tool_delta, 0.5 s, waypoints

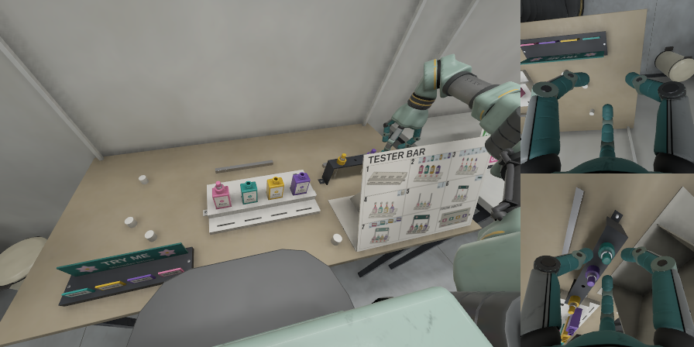R 477 422 527, 0 100 0, 21 0 -98, 46, tips 0 -31 146, 26 15 147, -27 16 147. L -514 297 129, 0 100 -1, -80 0 -60, 58, tips 0 37 147, 32 -18 146, -33 -18 147. Base. Head -12 48. Camera 1396, 0 74 67, 100 0 0

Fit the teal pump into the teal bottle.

R498500539500500500501t500500500i500500500m500500500 L500500500500500500501t500500499i501501500m499500500 B500500500
